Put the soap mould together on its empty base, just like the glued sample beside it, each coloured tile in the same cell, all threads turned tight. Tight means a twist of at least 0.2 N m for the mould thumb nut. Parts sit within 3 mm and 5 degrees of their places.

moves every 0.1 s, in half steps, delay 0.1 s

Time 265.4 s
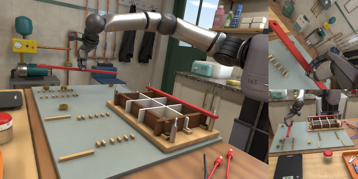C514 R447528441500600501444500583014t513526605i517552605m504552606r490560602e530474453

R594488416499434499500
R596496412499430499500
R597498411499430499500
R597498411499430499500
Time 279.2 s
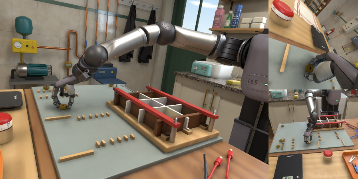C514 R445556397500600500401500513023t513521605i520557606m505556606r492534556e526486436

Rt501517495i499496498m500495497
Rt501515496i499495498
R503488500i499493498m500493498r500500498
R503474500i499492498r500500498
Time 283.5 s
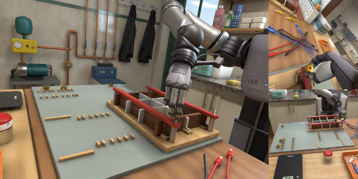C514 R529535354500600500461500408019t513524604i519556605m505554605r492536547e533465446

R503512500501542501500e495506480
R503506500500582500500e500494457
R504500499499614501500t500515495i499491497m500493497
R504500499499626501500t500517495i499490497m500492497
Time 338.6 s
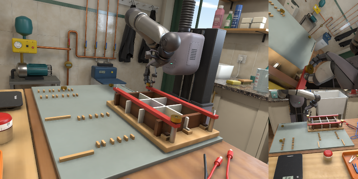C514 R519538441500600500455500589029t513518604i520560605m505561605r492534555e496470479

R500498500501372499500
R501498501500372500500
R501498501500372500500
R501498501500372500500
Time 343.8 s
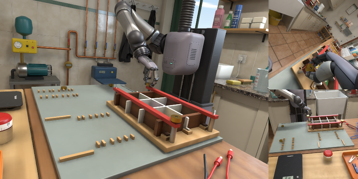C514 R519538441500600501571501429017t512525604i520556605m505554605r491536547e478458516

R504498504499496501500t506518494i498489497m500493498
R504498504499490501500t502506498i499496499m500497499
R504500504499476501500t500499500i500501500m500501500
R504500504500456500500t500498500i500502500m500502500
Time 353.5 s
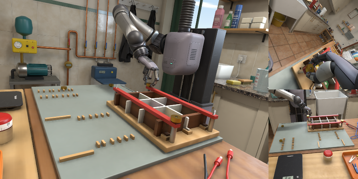C514 R519538441500600500575500434018t510525603i521555605m506555605r492536547e476462516

Rt514523491i497487496
Rt511518494i498490497m499490496
R503496503t504506499i499497499m500497499
R503492503t500499500i500501500m500501500
R503478503t500498500i500502500m500502500
R501462501t501497500i500503500m500503500
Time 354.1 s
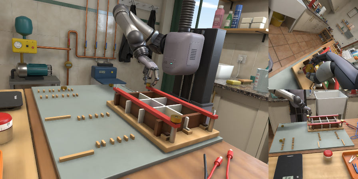C514 R519538441500600500574500433021t509523604i521556605m506557605r492536547e476462517

R501458501500498500500t501496500i500504500m500503500
R497462505500490500500t502493500i500506500m500505500r500499504
R485476519500466500500
R468486534501438501500t502496501i499503500m499503500r500499504
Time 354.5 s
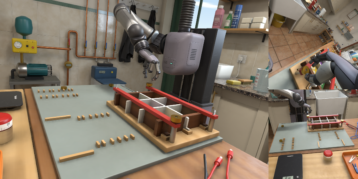C514 R519531442500600500577500436031t510518604i521561605m506561605r492535549e476460519

R453494550501412501500r500499504
R446496559501394499500r500499504
R443498565501386499500t501500500r500499504
R441500566501382499500
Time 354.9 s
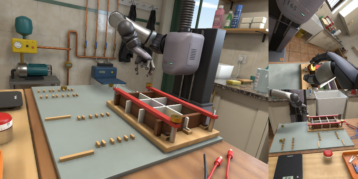C514 R510530451499600500599501485036t512515605i520563605m505563605r492534554e471470522

R440500567501380499500
R441500566503380500500
R442498568503380500500
R442498568501382501500e504488496
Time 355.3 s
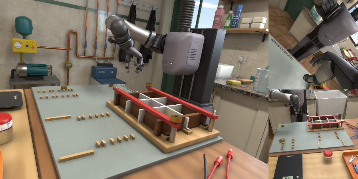C514 R499530463500600500583500556035t512515604i520563605m505563605r492534556e469476519

R441498566501382501500e515456505
R440500567501382501500e529422514
R441498569501380501500e543402524
R441498569501380501500e550398535
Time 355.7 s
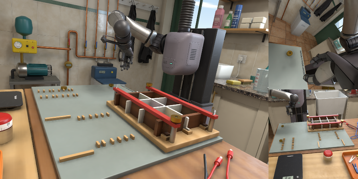C514 R488530475500600499525500597035t512515604i520563605m505563605r492534556e471469520

R441502569503382500500e542424556
R441510566504386502500e523462576
R449536557501402501500
R461560543501422501500
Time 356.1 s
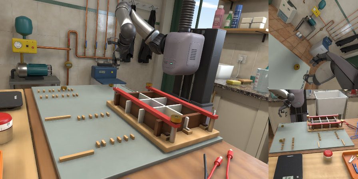C514 R477531487500600501455500589035t512515604i520563605m505563605r492534556e478456530

R479582524501452501500
R492590509
R500578500
R501556499
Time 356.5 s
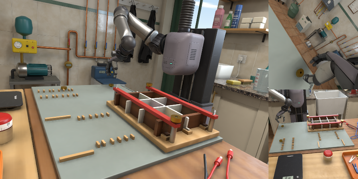C514 R473546492500600501432499573035t512515604i520563605m505563605r492534556e475461535

R503530500
hold
hold
hold
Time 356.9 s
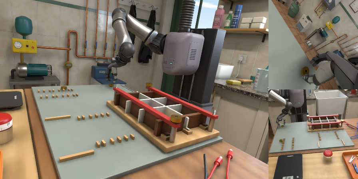C514 R473551492500600501432499573035t512515604i520563605m505563605r492534556e473464531

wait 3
R503508497
R503520497499500499500
R504528496
R504528496
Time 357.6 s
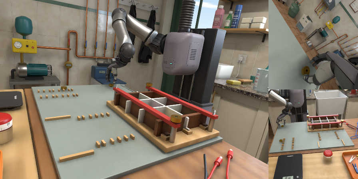C514 R473553492500600501432499573035t512515604i520563605m505563605r492534556e473465531

hold
R503508500
hold
hold
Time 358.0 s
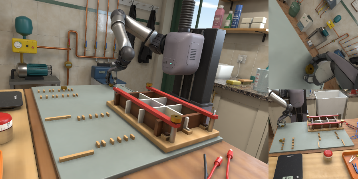C514 R473556491500600501432500573035t512515604i520563605m505563605r492534556e472467529

R501498499
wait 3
R503498497
hold
hold
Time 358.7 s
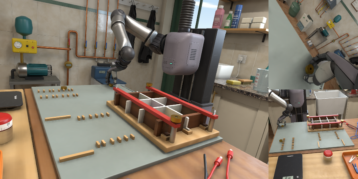C514 R473556491500600501432500573035t512515604i520563605m505563605r492534556e472467529

R501498499
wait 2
Rt500508500i500492500m500492500
Rt500502500i500499500m500499500
Rt501509498i500496499m500496499r500500499
Rt500504500i500494500m500495500r499500500
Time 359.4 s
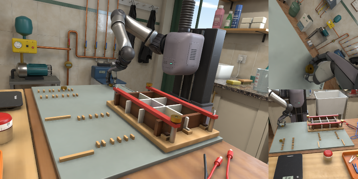C514 R473556491500600501432500573027t513519604i520559605m505559605r492534556e472467529

Ri500495500m500496500r499500500
Rt500497501i500501500m500496501
Rt500505499i500498499m500499499r501500500
Rt501513496i499494498m500496498r501500498
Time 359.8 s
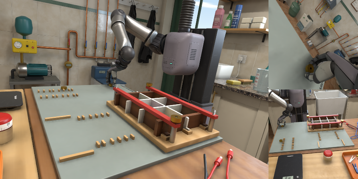C514 R473556491500600501432500573023t513521605i520557605m505556605r491534555e472467529

Rt501514496i499493498m500495497
Rm500494498r500500497
R501492499t501512497i499492499m500492498
R501478499r500500498
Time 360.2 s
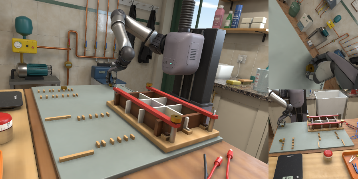C514 R473556491500600501432500573020t513524604i520556605m505556605r492534553e472467529

R501460499t501513496i499492498r500500498
R501444499t501515496r500500498
R503432500r500500498
R503428500t502516495r500500498
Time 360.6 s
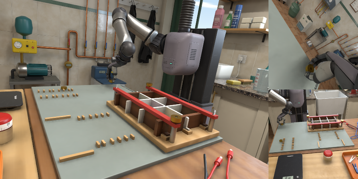C514 R473549491500600500432500573019t513523604i520555605m505555605r492534550e473464531

R501426499r500501498e517474534
R501428499i499492498m500492497
R501434499t502516495r500501499
R501446499t501517495r500501499
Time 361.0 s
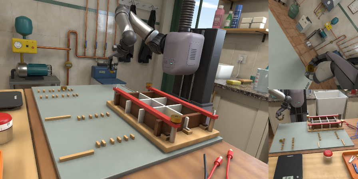C514 R473536491500600500432500573019t513524604i520555605m505556605r492535548e476458538

R503462497i498491497
Rt501517494m499491496r500501499
Rt502518494
hold
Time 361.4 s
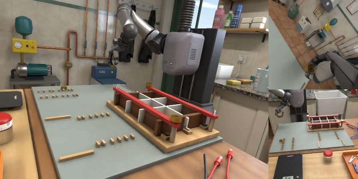C514 R474530491500600500432500573019t513524604i520554605m505555605r492536547e479456541

R501498499i499491497
hold
hold
hold
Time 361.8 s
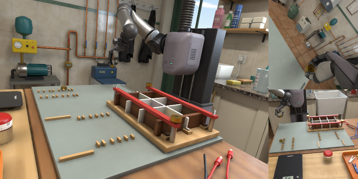C514 R473530491500600501432500573018t513524604i520554605m505555605r492536547e479456541

B500503500
B500511500
B500524499
R505498493 B501536499
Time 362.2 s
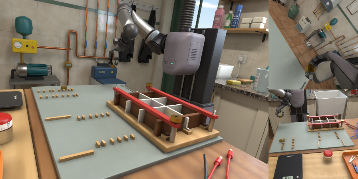C514 R475530489501600500432500573018t513524604i520554605m505555605r492536547e480456539

B501547499
B501555499
B501561498
B501563498
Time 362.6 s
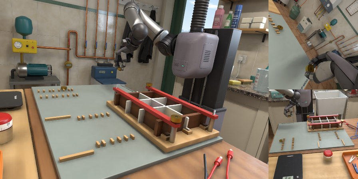C514 R486530471500600501432500574018t513524604i520554605m505555605r492536547e490455523

B501564498
B501562499
B501558499
B500551499
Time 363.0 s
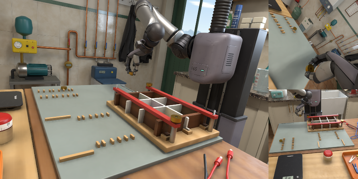C514 R501530448500600501433500574018t513524604i520554605m505555605r492536547e505456500

B500542499
B500530499
B501518499
hold
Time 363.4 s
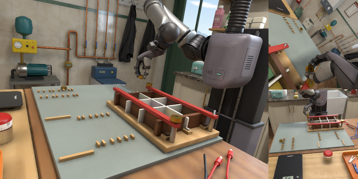C514 R510530434500600501433499574018t513524604i520554605m505555605r492536547e515456485

hold
hold
hold
hold
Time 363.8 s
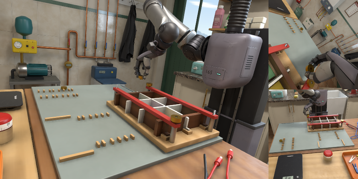C514 R510530435500600500433500574018t513524604i520554605m505555605r492536547e516456484

hold
hold
hold
R500486497500496500500
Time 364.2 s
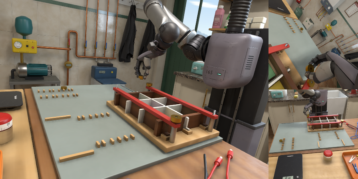C514 R510530434500600500433500574018t513524604i520554605m505555605r492536547e516456484

R497476494500488500500
R485476486500464500500
R473486481500438500500
R462492475500420500500
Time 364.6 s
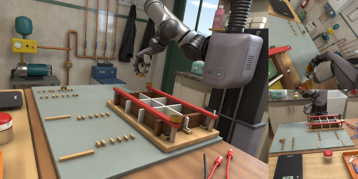C514 R508527433501600500424500565018t513524604i520554605m505555605r492536547e517455486

R459496472500412500500
R459498472499408501500t501519493m500492497
R459498472499408501500
R459498472499408501500
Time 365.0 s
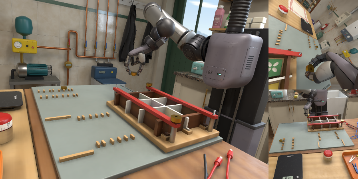C514 R500527428501600501401501515018t513524604i520554605m505555605r492536547e517459495

R458498471500408500500
R458500471500408500500
R458502471499408501500
R459508472499412501500
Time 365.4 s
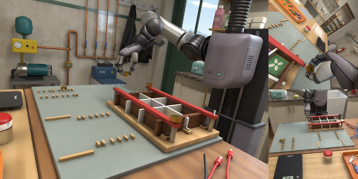C514 R493527423501600501409501459018t512524604i520555605m505556605r492536547e517467506

R463518474497420500500
R476528482497446500500
R489534491
R497526497500492500500
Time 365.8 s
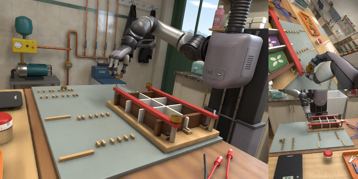C514 R487530419500600500434501424018t512524604i520555605m505556605r492536547e517473510

R501512499500498500500
R501502499t503518494i498490497
hold
hold
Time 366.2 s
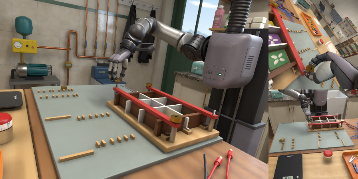C514 R487533419500600500436500423018t512524604i520555605m505556605r492536547e516474509

hold
hold
R503502500
R503508500
R503514500e497512503
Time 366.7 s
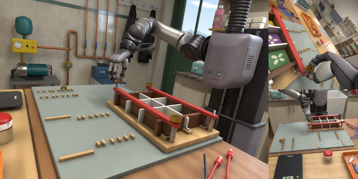C514 R487533419500600500436500423019t513524604i520555605m505556605r492536547e516474510

R503518500
R501518499
R503518500500506500500
R503512497500544500500e488498481
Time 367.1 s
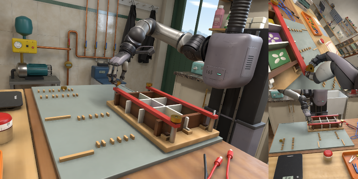C514 R487536420500600500436500423019t513524604i520555605m505556605r492536547e516476510

R503504497501586501500e480478454
R503500497501618501500
R502500496501630501500
R500500497501634501500
